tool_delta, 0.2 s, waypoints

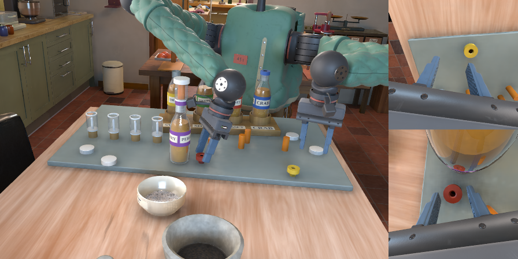R 47 480 939, -29 95 -10, -31 0 95, 49. L 335 414 878, 0 100 0, -93 0 38, 49. Base. Camera 1449, 2 40 92, 100 -4 0

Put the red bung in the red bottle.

R499500504500500500499 L500499499500500501500 B500500500
